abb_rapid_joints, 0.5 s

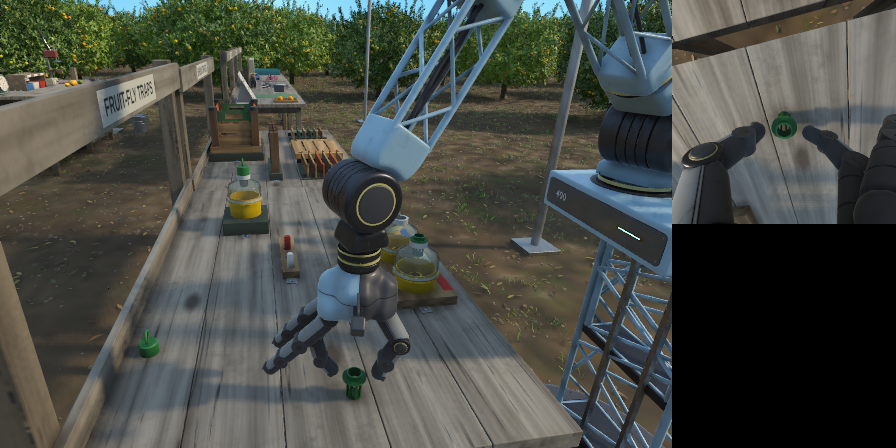R joints -26 43 -4 103 6 34 29, 670 259 60, 0 0 -100, 98 -20 0, 50, tips 0 -38 176, 30 125 157, 0 36 178, -30 125 157. Torso joints 544. Base. Camera 758 779 518, -10 -92 -39, -100 10 1
MoveAbsJ [-26.3,43.2,-4.4,103.5,5.9,33.6,29.3], vmax, fine, tool0;
g_MoveTo 50.2;
Set_thumb [0.0,-37.8,175.8];
Set_index [30.3,124.6,157.1];
Set_middle [0.0,35.7,178.1];
Set_ring [-30.3,124.6,156.8];
Set_torso [543.9];
Set_base [0.0,0.0,0.0];

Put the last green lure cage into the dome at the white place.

MoveAbsJ [-26.2,44.3,-4.3,103.5,6.0,32.4,29.2], vmax, fine, tool0;
g_MoveTo 19.9;
Set_thumb [0.0,-26.3,174.4];
Set_index [30.3,120.1,161.1];
Set_middle [0.0,21.0,175.8];
Set_ring [-30.3,119.6,161.3];
Set_base [-0.1,0.0,0.0];
